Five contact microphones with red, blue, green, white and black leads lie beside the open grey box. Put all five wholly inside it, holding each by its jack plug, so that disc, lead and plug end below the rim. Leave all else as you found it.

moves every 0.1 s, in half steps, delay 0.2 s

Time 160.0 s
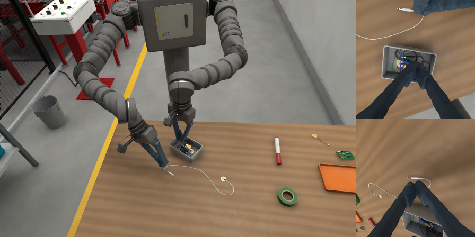C546 R472689371541587471429550550000e392636454 L489683395493599492424500565000e551633459

R513462487486460518500 L479488470480468505500
R516452481482442528500 L470486460470454509500
R517454475479426534500 L460486452465442515500
R520460471477418535500 L454490449461436520500
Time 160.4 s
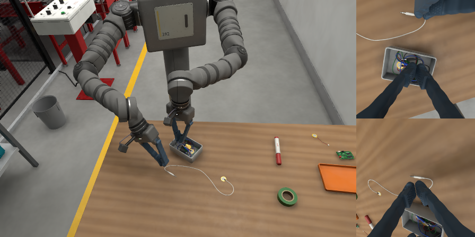C546 R474685369539588472421548538014e395631451 L487682392493599484417503556000e551633459

R519470470477414535500 L448492447458436526500
R519476467477414535500 L445496449457436529500
R520482468479412534500 L445498449456438535500
R520488468481412533500 L445500449455440537500
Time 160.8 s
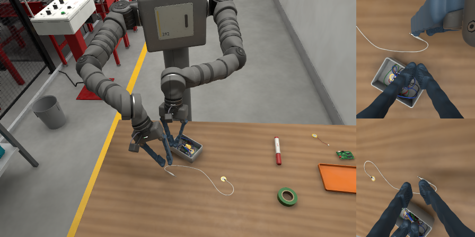C546 R477679365533591477406532492014e406621446 L480680384493592461403502523000e549636460

R520502471482410532500 L450508446455444542500
R522520475484412531500 L459516445456448544500
R524552485488426526500 L486536443463456539500
R527576495491444520500 L508552445471468532500
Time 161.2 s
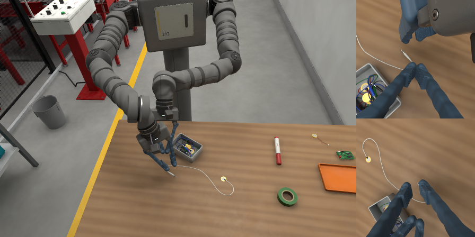C546 R480678360526595482418512444014e421615443 L471680375492578438402483491000e544643462

R521578503493464511500 L525552456479480523500
R515562505495480508500 L526544470488488515500
R507536503 L518526484
hold
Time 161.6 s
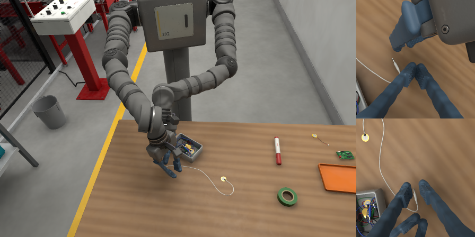C546 R484687359522596485438502422014e431618443 L471686368493567426409465478000e543648465

L503506498498500501500
hold
hold
hold
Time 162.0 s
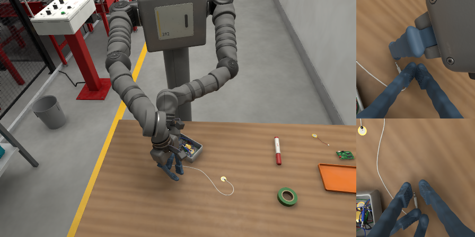C546 R485692359521597485441500419014e433620443 L473690366492564424411462477000e545650466

R499510506 L501508502
R499518510 L499516503
R498528513 L499526503
R500530512 L497528502
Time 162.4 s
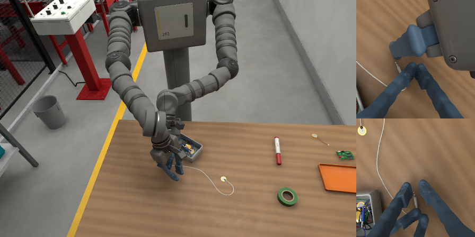C546 R485692360521597485441500420014e432621443 L473690366492564424411462477000e545651466

R501530509 L498530501
R499530506 L498528501
R498528504 L500528500
R498524501 L498524501
